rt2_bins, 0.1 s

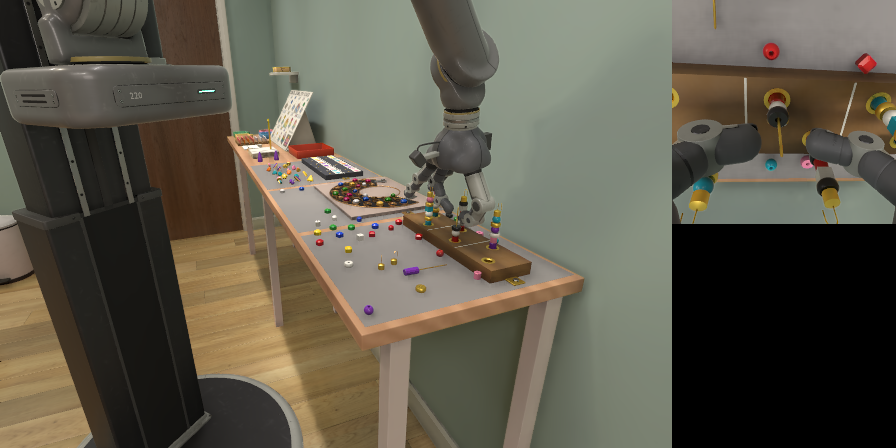R 529 347 876, 1 14 -99, -79 61 8, 29, tips 0 -27 158, 30 125 157, 0 25 160, -30 124 157. Base. Camera 693 -368 1138, -49 79 -36, 86 51 -3

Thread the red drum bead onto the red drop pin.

0 126 131 146 131 129 132 206 128 128 128 128 128 128 128 128 128 128 128 128 128 128 128
